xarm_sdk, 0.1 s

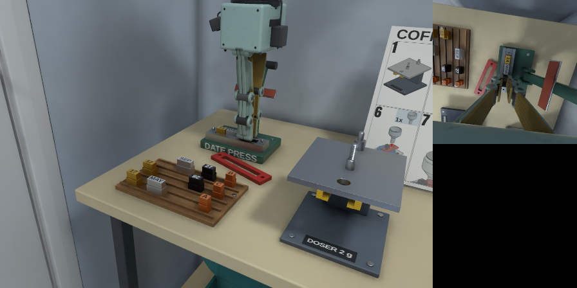R 625 -694 62, -1 1 -100, 2 -100 -1, 11. Camera 354 -97 324, 45 -79 -42, -86 -51 2
arm.set_servo_cartesian([624.7, -694.1, 61.7, -179.7, 0.4, 0.9])
arm.set_gripper_position(52)

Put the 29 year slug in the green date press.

arm.set_servo_cartesian([624.7, -694.0, 60.7, -179.9, -0.1, 0.4])
arm.set_gripper_position(116)
